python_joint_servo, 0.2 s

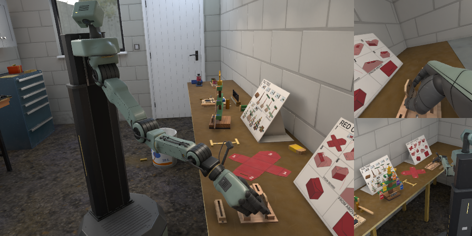R joints 3 51 44 10 -37 51, 979 23 47, 51 57 -64, 75 -66 0, 20, tips 20 29 148, 20 84 150, 8 53 84, -13 48 74. Torso joints 476. Base. Camera 1334 -640 601, -71 63 -32, 68 73 -6
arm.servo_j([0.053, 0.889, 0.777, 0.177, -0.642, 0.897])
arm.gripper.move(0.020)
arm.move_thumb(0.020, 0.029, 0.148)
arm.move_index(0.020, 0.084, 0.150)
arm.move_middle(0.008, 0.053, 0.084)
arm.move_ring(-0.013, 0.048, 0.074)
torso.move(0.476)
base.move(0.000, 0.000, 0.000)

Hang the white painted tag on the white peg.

arm.servo_j([0.053, 0.890, 0.804, 0.171, -0.670, 0.904])
arm.gripper.move(0.005)
arm.move_thumb(0.020, 0.041, 0.146)
arm.move_index(0.022, 0.072, 0.147)
arm.move_middle(0.008, 0.053, 0.080)
arm.move_ring(-0.013, 0.049, 0.071)
